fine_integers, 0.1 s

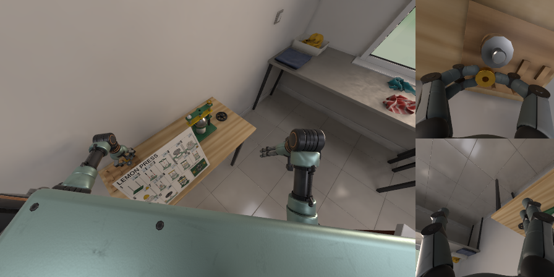R 436 -283 264, 27 -11 -96, 1 99 -12, 126, tips 0 -75 146, 12 74 147, -12 74 147. L 401 537 45, 0 0 -100, -89 45 1, 22, tips 0 23 129, 12 -16 130, -12 -17 130. Base. Camera 122 10 842, 53 6 -85, 12 -99 0
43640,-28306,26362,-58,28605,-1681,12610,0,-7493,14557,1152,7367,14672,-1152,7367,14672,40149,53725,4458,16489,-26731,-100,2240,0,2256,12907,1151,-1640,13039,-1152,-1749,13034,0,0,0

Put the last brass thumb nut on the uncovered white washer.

43645,-28340,26347,-57,28598,-1680,12610,0,-7487,14560,1151,7360,14675,-1151,7360,14675,43001,51648,8146,19454,-24638,-85,756,0,1605,12707,1151,-1191,12849,-1152,-1151,12835,2,1,1
